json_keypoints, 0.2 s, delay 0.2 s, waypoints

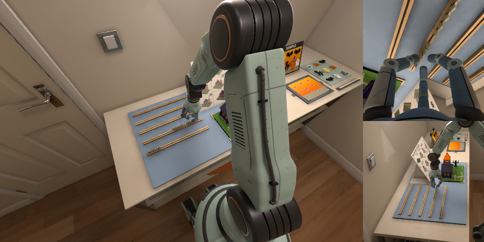R 431 -84 72, 0 1 -100, 100 0 0, 21, tips 0 -19 147, 16 9 147, -16 9 146. Base. Camera 37 178 709, 51 -26 -82, -45 -89 0
{"arm": {"points": [431.2, -84.2, 191.6, 410.4, -83.5, 71.6, 451.6, -83.7, 71.6], "thumb": [0.0, -18.8, 146.9], "index": [16.1, 9.1, 146.6], "middle": [-16.1, 9.2, 146.5]}, "base": [0.0, 0.0, 0.000]}

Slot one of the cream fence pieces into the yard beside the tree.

{"arm": {"points": [430.9, -85.4, 174.4, 416.0, -84.7, 54.4, 445.6, -84.8, 54.4], "thumb": [0.0, -11.3, 146.9], "index": [10.5, 6.8, 146.7], "middle": [-12.1, 7.2, 146.5]}, "base": [0.1, -0.3, 0.000]}
